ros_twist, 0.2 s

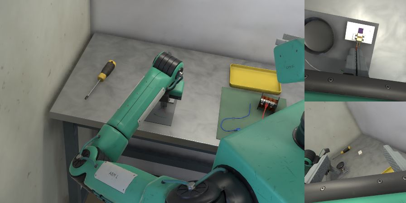R 466 -424 253, 88 46 -10, 40 -85 -34, 110. L 596 -74 25, 22 -21 -95, -71 -71 0, 1. Camera -201 601 961, 59 -46 -67, -55 -83 9

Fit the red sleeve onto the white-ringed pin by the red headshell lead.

right_twist: {linear: {x: 0.000, y: 0.000, z: 0.000}, angular: {x: 0.00, y: 0.00, z: 0.00}}
right_gripper: {position: 0.110}
left_twist: {linear: {x: 0.010, y: -0.011, z: 0.000}, angular: {x: 0.00, y: 0.00, z: 0.00}}
left_gripper: {position: 0.000}
